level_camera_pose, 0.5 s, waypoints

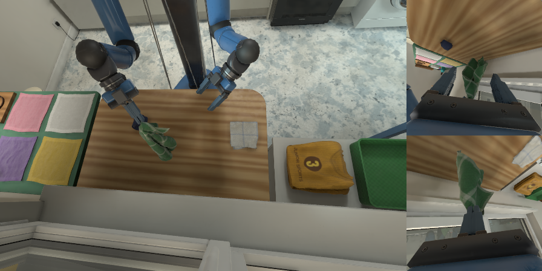R -281 537 249, 34 74 -57, 86 -1 51, 2. L -65 628 361, -68 62 -39, 50 0 -87, 79. Base. Camera 1028, -11 94 32, 99 12 0
R430634312534574443586499551002 L484657340432562461550500413079 B500500500

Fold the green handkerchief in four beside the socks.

R435632312533574442587500550001 L482660340442563448567501426076
